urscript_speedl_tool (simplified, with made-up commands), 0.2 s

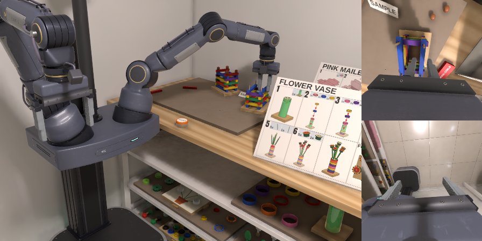R -268 337 746, 0 100 0, -71 0 -70, 110. L 387 483 1521, 0 100 1, 86 0 -50, 28. Base. Camera 1426, 0 39 92, 100 0 0

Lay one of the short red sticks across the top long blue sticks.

right: speedl(in_tool([0.000, 0.000, 0.000, 0.00, 0.00, 0.00]), a=5)
right: rq_move(0)
left: speedl(in_tool([0.004, 0.000, -0.038, 0.00, 0.00, 0.00]), a=5)
left: rq_move(189)
set_base([0.000, 0.000, 0.00])
